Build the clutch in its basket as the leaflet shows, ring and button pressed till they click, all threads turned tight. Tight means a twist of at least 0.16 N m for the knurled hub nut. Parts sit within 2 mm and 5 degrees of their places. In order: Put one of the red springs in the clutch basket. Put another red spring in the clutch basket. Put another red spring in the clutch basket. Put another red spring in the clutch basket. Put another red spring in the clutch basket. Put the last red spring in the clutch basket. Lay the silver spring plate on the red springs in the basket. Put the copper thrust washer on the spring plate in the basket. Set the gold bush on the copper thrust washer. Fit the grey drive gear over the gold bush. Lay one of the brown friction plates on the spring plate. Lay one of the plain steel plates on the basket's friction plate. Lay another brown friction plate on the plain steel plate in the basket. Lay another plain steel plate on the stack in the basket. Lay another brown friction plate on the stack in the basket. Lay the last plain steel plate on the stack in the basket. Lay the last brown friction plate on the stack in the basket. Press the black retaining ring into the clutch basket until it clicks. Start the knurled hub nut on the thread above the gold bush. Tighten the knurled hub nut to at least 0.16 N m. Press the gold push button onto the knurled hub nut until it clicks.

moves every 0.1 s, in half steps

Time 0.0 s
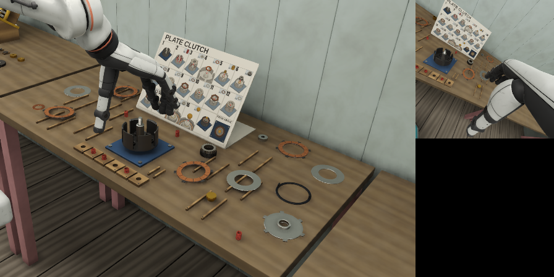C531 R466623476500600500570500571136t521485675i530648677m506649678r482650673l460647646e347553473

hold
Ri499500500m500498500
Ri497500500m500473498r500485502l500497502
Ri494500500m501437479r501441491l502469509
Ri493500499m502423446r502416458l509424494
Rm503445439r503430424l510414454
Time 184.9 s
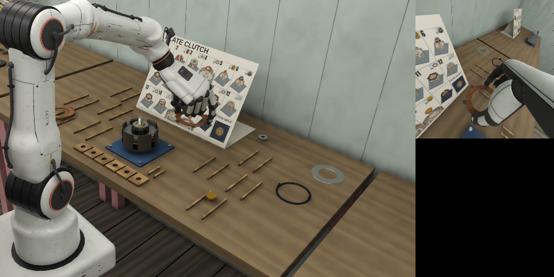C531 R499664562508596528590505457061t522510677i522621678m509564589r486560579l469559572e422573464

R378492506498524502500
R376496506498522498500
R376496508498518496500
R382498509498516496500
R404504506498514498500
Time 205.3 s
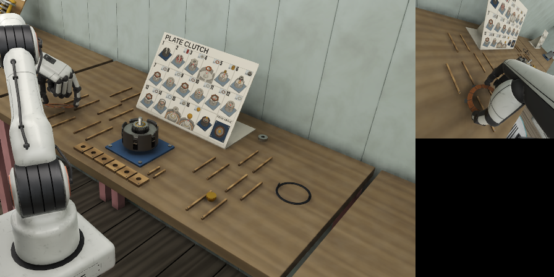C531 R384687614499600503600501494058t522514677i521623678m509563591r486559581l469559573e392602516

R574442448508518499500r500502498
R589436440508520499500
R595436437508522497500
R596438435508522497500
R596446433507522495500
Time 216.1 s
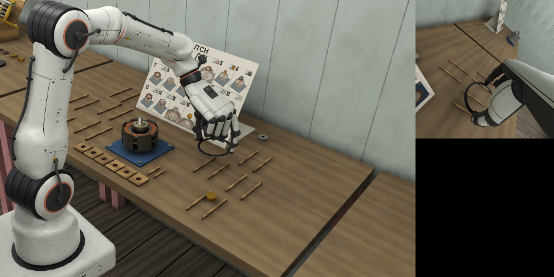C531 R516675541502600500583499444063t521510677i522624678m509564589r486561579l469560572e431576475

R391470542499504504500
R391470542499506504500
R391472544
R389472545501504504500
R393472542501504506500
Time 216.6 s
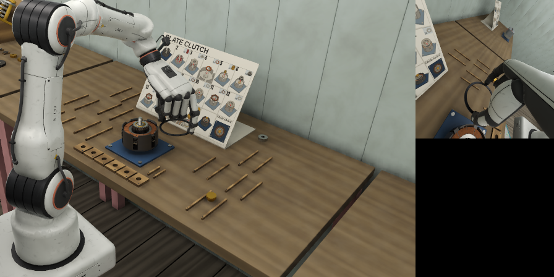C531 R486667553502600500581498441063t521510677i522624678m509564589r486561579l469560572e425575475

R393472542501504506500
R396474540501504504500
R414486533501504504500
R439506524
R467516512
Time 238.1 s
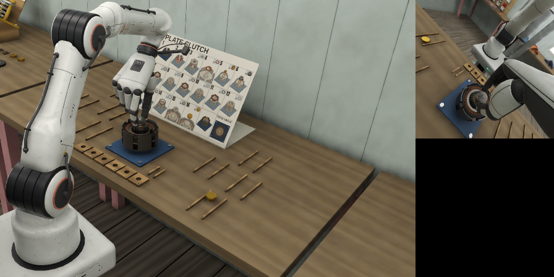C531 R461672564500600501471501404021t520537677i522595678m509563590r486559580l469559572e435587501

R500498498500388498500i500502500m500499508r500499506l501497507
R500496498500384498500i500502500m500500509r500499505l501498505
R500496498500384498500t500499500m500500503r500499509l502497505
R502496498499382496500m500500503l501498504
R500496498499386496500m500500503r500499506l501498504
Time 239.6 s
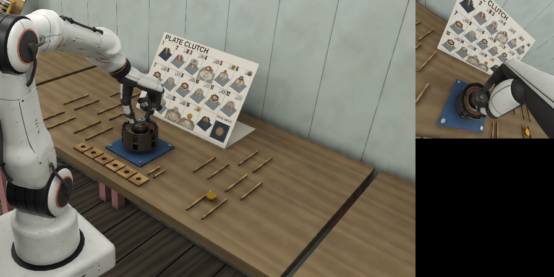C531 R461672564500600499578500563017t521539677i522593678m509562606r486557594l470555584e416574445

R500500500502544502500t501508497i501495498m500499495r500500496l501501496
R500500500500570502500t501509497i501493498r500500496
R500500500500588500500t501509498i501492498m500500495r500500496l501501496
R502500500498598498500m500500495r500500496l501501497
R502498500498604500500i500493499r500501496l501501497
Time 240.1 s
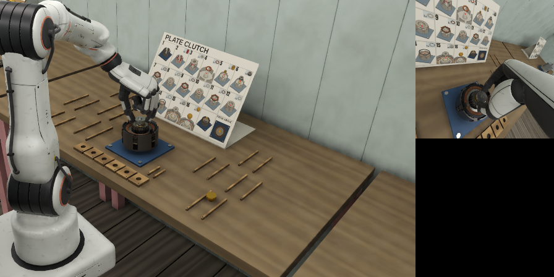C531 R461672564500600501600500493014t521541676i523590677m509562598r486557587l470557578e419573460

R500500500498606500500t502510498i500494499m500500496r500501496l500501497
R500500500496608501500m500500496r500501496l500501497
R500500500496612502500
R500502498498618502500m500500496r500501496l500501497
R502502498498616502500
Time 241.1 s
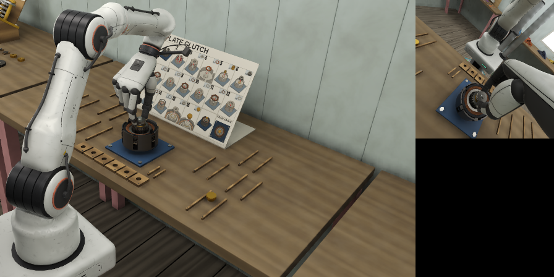C531 R460672564501600499444500417015t520541676i522591678m510564589r485560580l469559572e436587501

R502498498502562504500t500501500i500499500m500499501r500499500
R499498496502540502500t500499500i500501500
R499498496502520502500t501498500i500502500
Rt501498500i500502500
Rt501498500i500503500
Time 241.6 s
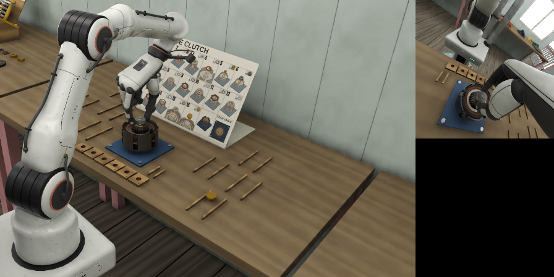C531 R460672564500600499425500434018t520538677i522593678m510563590r486559580l469559573e439587499

Rt500497500i500503500
Rt500497500i500503500m500499505r500499503l501498503
R500498498502494500500i499503500m499499508r500499506l501497504
R500498498500480500500t501499500m499498510r500499505l501497507
R500498498500460500500m500500505r501499508l500499505
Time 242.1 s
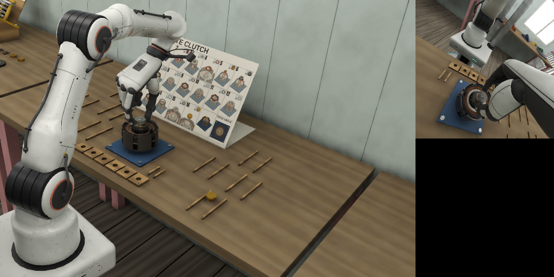C531 R460672564500600500433500426023t521535677i521598678m509561599r486558586l469556578e438587499

R500500498500436500500m500500503r500499506
R499500496500414500500m500500503r500500506l501500502
R499500496500398498500m500500503r500500503l501500502
R500498498499390496500m500500503r500500503l501500502
R500496498498382496500m500501503l500500503
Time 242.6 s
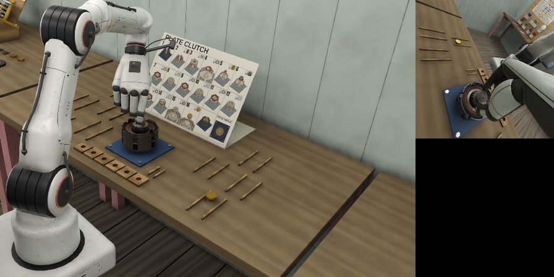C531 R461673564499600501516501401023t521535677i521598678m509561603r486557593l470556582e429584499

R500496498498384496500
R500496498500384498500m500501502
R500496498500384498500
R500496498502388498500
R500496498502390498500
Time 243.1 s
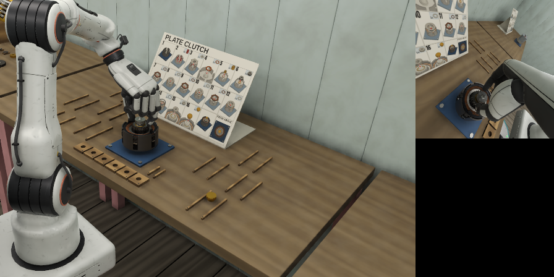C531 R461673564499600499595501469023t521535677i521598678m509562605r486557594l469556584e420575476

R500496498502394498500
R500496498504398499500
R500496498504404499500
R500496498504410499500t500501500
R500496498504432499500t500507500i500494500
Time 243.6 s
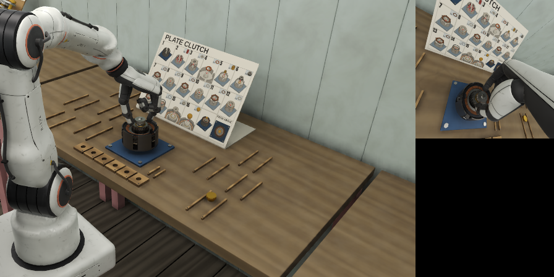C531 R461673564500600498583501555023t521536677i521598678m509562605r486557594l469556584e417573449

R502494498504458499500t500510500i500489500
R502496500504488499500t500501500i500499500
R502498498504516499500t500504499i500498499m499500498r500501498l501500499
R500500498502548502500t501508497i501496498m500499495r500500496l501501496
R500500498500574502500i501493498m500500495r500500496
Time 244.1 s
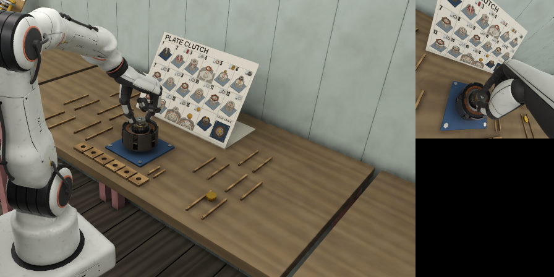C531 R461673564499600500590501544014t521541676i522592677m509561602r486557591l470557582e417573447

R500500500500590500500t501509498i501492498m500500495r500500496l501501496
R500498502498596498500m500500495r500500496l501501497
R500500502498604500500r500500496l500501497
R500500500498606500500t502509498m500500496r500501496l500500497
R500500500496610501500t503509498i500494499m500500496r499501496l500501497
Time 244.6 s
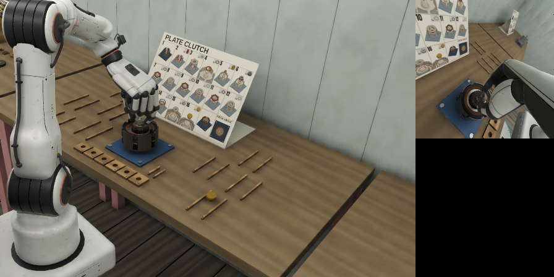C531 R461673564501600502588500452014t520541676i522591677m509562595r486558585l470558576e420575473

R500500500496612502500
R502500500498616502500m500501496r499501496l500501497
R502500498498616502500
R502500498499618504500t503510498i501493498r500501497l500501498
R502500498501614504500m500502498r500502498
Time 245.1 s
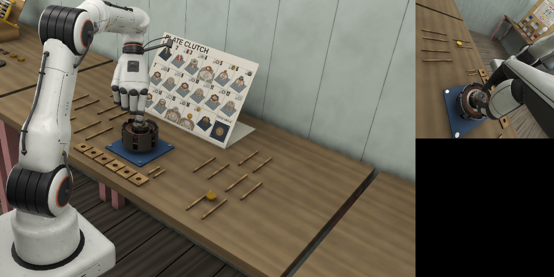C531 R460673564501600500497500400015t520541676i521591677m509563590r486559580l469559573e429584499

R502500498500610502500
R502500498501600504500
R502498498501586504500t502506499i501496499
R501498496502562504500t500501500i500499500m500499501r500499500
R501498496502532502500t500499500i500501500
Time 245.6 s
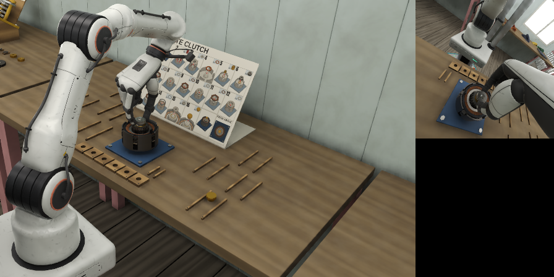C531 R460673564501600499430500429016t520541676i522592677m509564589r486560580l469560573e438587500

R501498496502494502500t501498500i500502500
R499500496502458502500t501498500i500502500
R500498498502430500500t501498500i500503500
R498498498500410500500t500498500i500501500
R498498498498396498500t501497500i500502500m500499505r500499503l500499502
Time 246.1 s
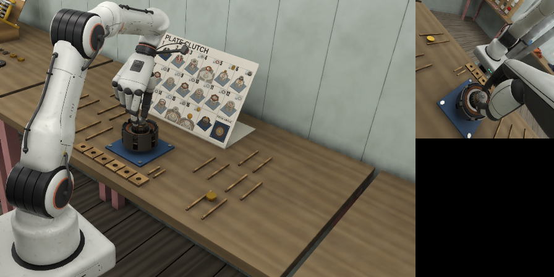C531 R461673564499600501477501403021t520537676i522595677m509563590r486559580l469560573e434587501

R500500498498386498500i500502500m500499508r500498508l501497507
R500498498500382498500m499500508r500499507l500498504
R501496496500382498500m500500503r500499504l501498507
R500494498499384496500i500501500m500498506r500500503l501499506
R500496500502386498500m500498506r500500503
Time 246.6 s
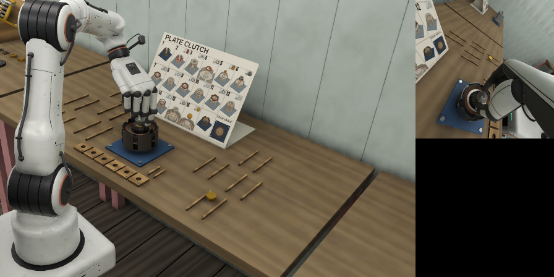C531 R461673564499600499577500436023t521535676i522598677m509561600r486557589l470556582e422578486

R500496498502388498500r500500503
R500496498502392498500m500501503r500500503l500499501
R498496498502396500500m500501502r500500503
R500496498504400499500r500500503
R500496498504404499500m499501501
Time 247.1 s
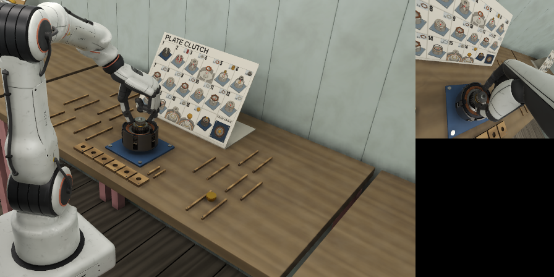C531 R461673564499600498595501530023t521535676i522599677m509561605r486557593l469555584e419573457

R500496498504416499500t500502500
R502496498506438499500t500508500i499494500
R502496498506466499500t500510500i500491500
R500496500504494499500t500504500i500490500
R500498500502522502500t500500499i500501500
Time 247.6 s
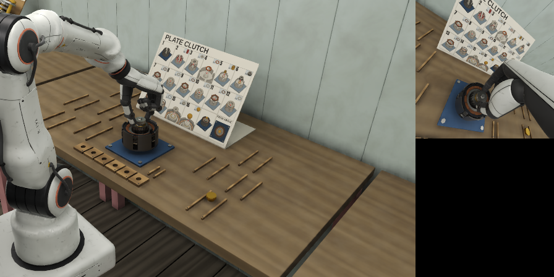C531 R461673564500600500579500562016t521540677i522592678m509562605r486557594l469555584e416574445

R500500500502552502500t500504498i500500499m500500498r500501497l501501498
R502500500500578500500t502509498i501496498m500500495r500500496l501501496
R502498500500594500500t501508498r500500496
R500500500498600500500t502509499i501494499m500500495r500500496l501501496
R500500500498604500500t502509498i500495499m500500496r500500496l501501497
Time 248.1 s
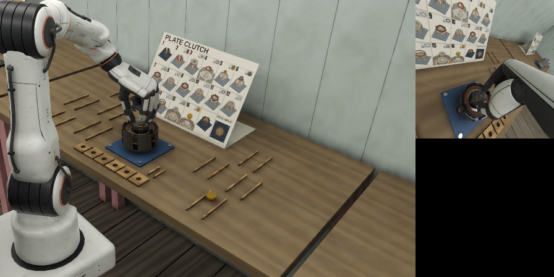C531 R461673564500600501599500487014t520541676i523591677m509562599r486557588l470557579e419573462

R500500500498606500500m500500496r500500496l501501497
R502500500496612501500m500500496r500501496l500501497
R502502500496616502500t502509498m500500496r499501496l500501497
R502502500498616502500m500500496r499501496l500501497
R502500498498616502500m500500496r499501496l500501497
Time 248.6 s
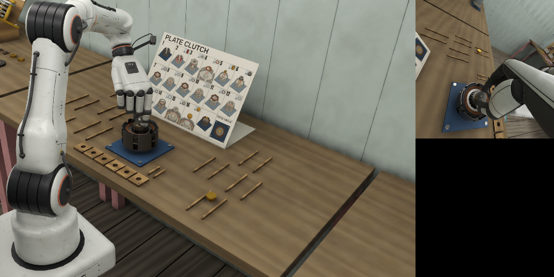C531 R460673564501600501536500407014t520541676i522591677m509562592r486558582l469558574e424581492

R502502498499616504500m500501497
R502502498501614504500m500502497r500502498
R502500498500612502500t503509498
R502500498501602504500
R501498496501580504500t501504499i500498499
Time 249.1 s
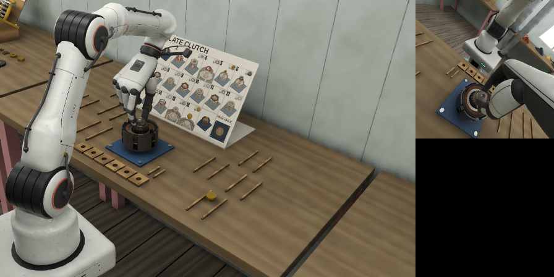C531 R460673564501600499441500420015t520542676i522592677m509564589r486560580l469559573e436587501

R501498496502558504500t500499500i500499500m500499501r500499500
R499498496502534502500t500499500i500501500
Rt500498500i500502500
R500498498502502502500t501498500i500503500
Rt501498500i500503500
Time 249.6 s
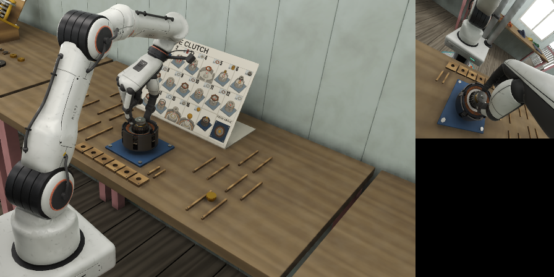C531 R460673564500600500425500434019t520538676i522594677m509563590r486559580l469559573e439587499

Ri500501500
R500500498500490500500t501497500i500501500m500499507r500500505l500500504
R499500496500474500500i500502501m500498510r500499505l500498504
R499498496500450500500m500498510r500499510l501497508
R500498498500426500500m500501506l501498506
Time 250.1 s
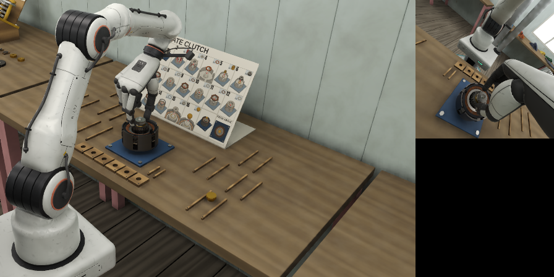C531 R461673564500600501446500416023t521535676i522598678m509560600r486557588l469556579e437587500

R500500498500406498500m500502505r500499506l500500504
R500500498500392498500m500500503r500500503l500500502
R499498496498384498500i499500500m500500503r500500503l500500502
R500496498498382496500
R500496498499386496500m500501502l501500502
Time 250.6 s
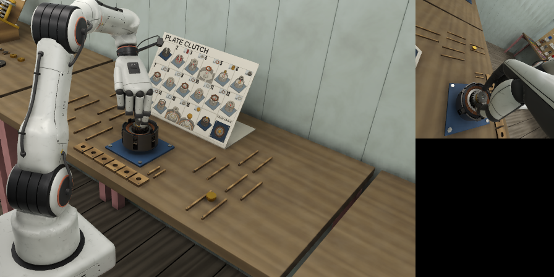C531 R461673564499600500546501411023t521535676i521598678m509562604r486557594l469556583e426582495

R500496498500384498500l501499501
R502496498500386498500
R500496498502390498500
R500496498504390498500
R500496498504394499500
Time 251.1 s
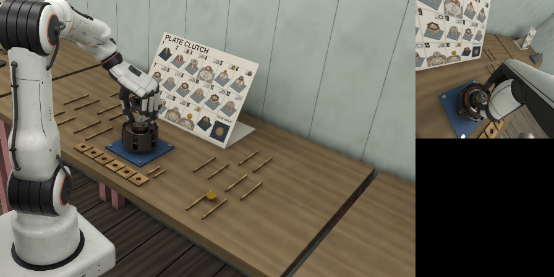C531 R461673564499600499600501498024t521535676i521598678m509562605r486557594l470555584e420574467

R500496498502402500500
R500496498504408499500
R500496498504418499500t501503501i500495500
R500494498504444499500t501508501i501490500
R502494498506470499500t501501500i501497500
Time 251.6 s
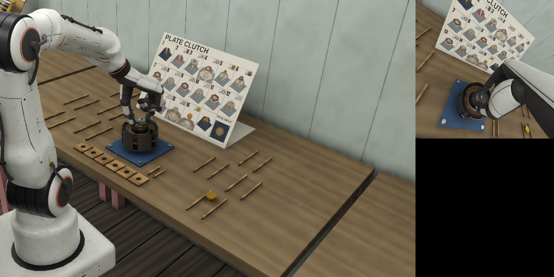C531 R461673564500600498577501563017t521539677i522592678m509562606r486557594l470555584e416574446

R502496498504500499500t501506499i501493499m500500498r500500498l500501498
R500500498502528502500t501510497i501491497m500499495r500500496l501500496
R498500500502558502500i501490497r500500496l501501496
R500500500500582500500t502510498m500500495r500500496l501501496
R500500500500596498500i501490498m500500495r500500496l501501496
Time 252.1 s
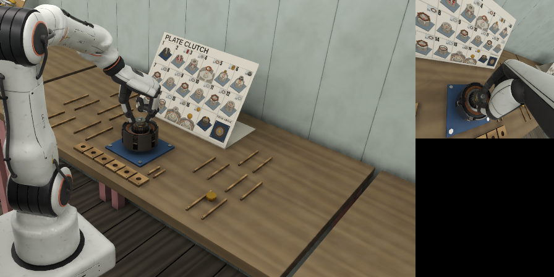C531 R461673564499600501595501530014t521541676i522591678m509562600r486557590l470556580e418573453

R500500500498598500500r500500496
R500500500498604500500m500500496r499501496l500501497
R500500500496610501500m500500496r499501496l500501497
R500500500496612501500
R500502500498616502500i501492498m500500496r500501496l500501497
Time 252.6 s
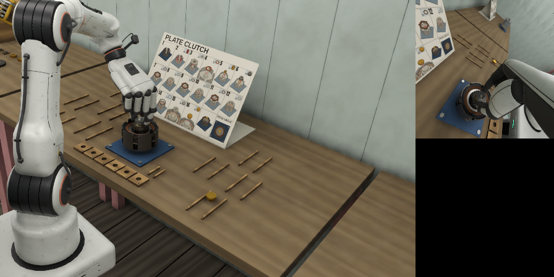C531 R461673564501600501570500428015t520540676i522590678m510562593r486558583l470558575e421577482

R500502500498616502500
R500500500498618502500m500501497r500502497
R502500498499614504500
R502502498501616504500m500502498r499502499l500501499
R502500498500608502500
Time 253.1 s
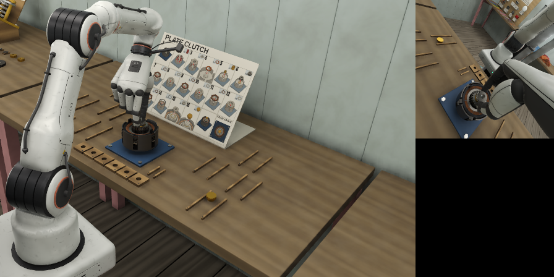C531 R460673564501600500469501405015t520541676i522591678m510564589r486560580l469559572e432586501

R502500498500598502500t503508498i501493498
R502500498501576504500t501503499i500497499m500499500l500499500
R502498498502550504500t500499500i500501500m500499501r501499500
R501498496502516502500t500499500i500501500
R499498496502480502500t500498500i500502500
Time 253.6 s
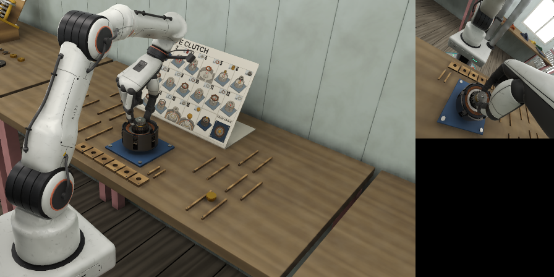C531 R461673564500600499430500428018t520539676i522593678m510563590r486559580l468559572e439587500

R499498496502446502500t500498500i500502500
R500500498502422500500t500496500i500505500m500500501r500500501l501500501
R498500498500404498500t501496500m500499507r500499506l501500504
R500498498498390498500m499498510r499499505l501498504
R500498498498386498500t501499500i499501500m499498510r499498509l501497508
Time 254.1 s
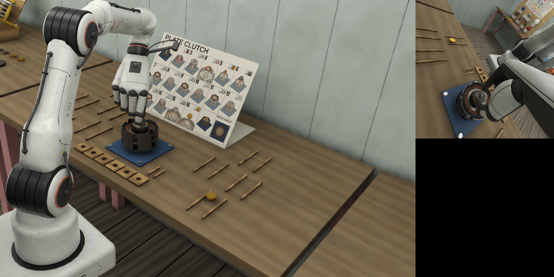C531 R461673564499600501508501400024t521534676i522598678m509561598r486558585l469557576e431585500

R500498498499384496500m499500508l500499505
R500496498499384496500m500501505r500499506l500500505
R502494498500384498500m500501503l500500502
R502496498502386498500m500501502r500500503l501500502
R500496498502388498500l501500502
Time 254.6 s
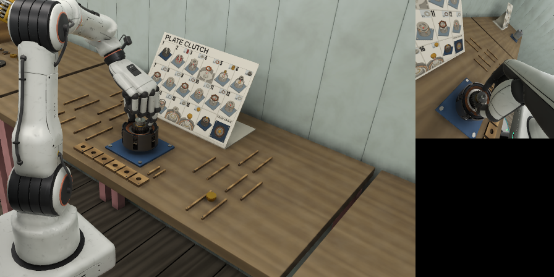C531 R461674564499600499593501462025t521534676i521598678m509562604r486557593l469556583e421576478

R498496498502394498500l501500502
R498496500502398500500m500500501
R500496498504402499500l500499501
R502496498504408499500
R500496498504424499500t501505500i500494500
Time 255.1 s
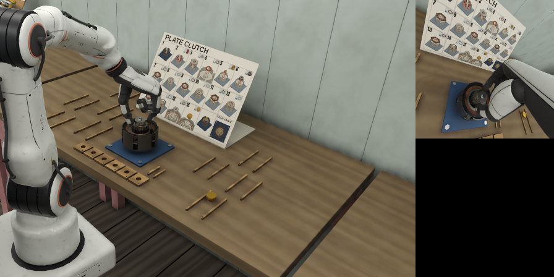C531 R461674564500600498586501551024t521534676i521598678m509561605r486557594l469555585e418573451

R502496498506450499500t501510500i501489500
R502496498506478499500t500502500i500497499
R502498498504506501500t500505499i500494498m500500498r500501498l501500498
R500498500502534502500t500508498i501492498m500499495r500500496l501501496
R500498500500564500500t501509498i501492498r500500496
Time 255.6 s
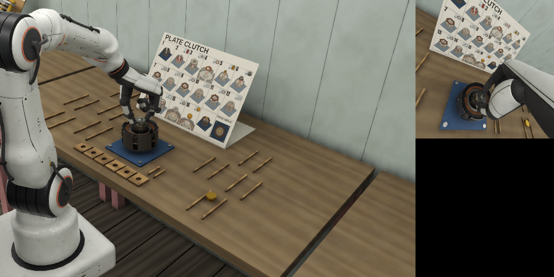C531 R461673564500600500587500550014t521541676i522591678m509561602r486557591l470556582e416574447

R500500498500584500500t502509498i501492498m500500495r500500496l501501496
R500500500500594500500t502509498m500500495r500500496l501501497
R500500500498600500500r500501496l501501497
R500500500496606501500m500500496r500501496l500501497
R500500500496610501500m500500496r500501496l500501497
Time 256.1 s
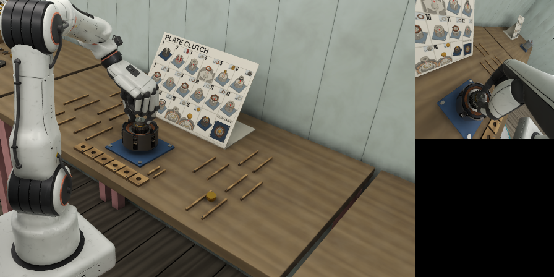C531 R461673564500600501592500460014t521541676i522590677m509561595r486558585l470558577e420574471

R500500498498612502500
R500500498498616502500m500500496r500501496l500501497
R500500498498614502500
R500502500498616502500m500501497r499501497l500501497
R500500500499618504500m500502498r499502498
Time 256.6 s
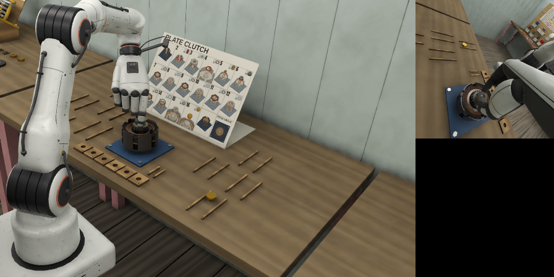C531 R461673564502600500507500400014t521541676i522590677m509562590r486559580l469559573e428584497

R500500498501614504500
R502500498501606504500
R502498498501592504500t502507499i501494499r500501500
R502498498502570504500t501502500i500498500r500501500
R500498498502546502500t500499500i500501500r500499500
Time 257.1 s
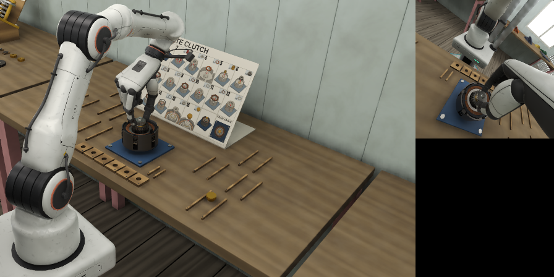C531 R460673564501600499430500429016t520540676i522591678m509563589r486560579l469559572e438587500

R499498496502524502500i500501500r500499500
Rt500498500i500502500
Rt501498500i500503500
Rt501497500i500503500
Rm500499501r500500501l500500501
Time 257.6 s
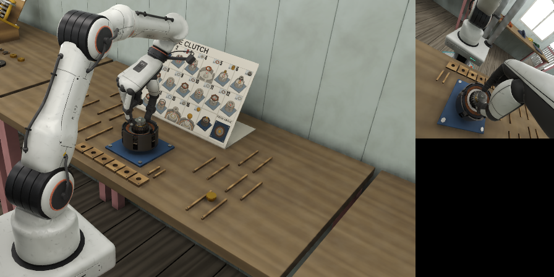C531 R460673564500600500425500433021t521537676i522595678m509563589r486559580l469559572e439587499

R500498498500498500500t500498500i500502500m500499507r500499503l500499504
R500498498500484500500i499502500m500497510r500498508l500498504
R500498498502462500500i499502500m500498510r500499506l501497508
R500500498500438500500i500502500m499500507r500499504l501499504
R499500496500414500500m499502505r500500503l502497505
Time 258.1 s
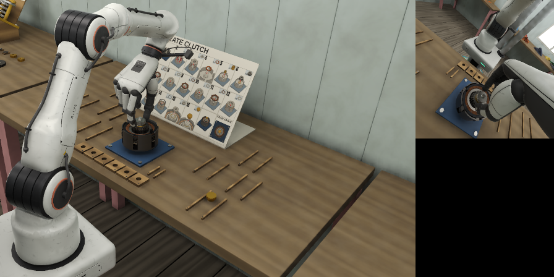C531 R461673564500600501454500411023t521536676i522598678m509561601r486557587l469557580e437587501

R499500496500398498500m500500503r500500503l501498504
R499498496500390498500m500501503r500500503
R500496498498384496500r500500503l500500502
R502496498498382496500r500500503l500501502
R500496498500384498500r500500503
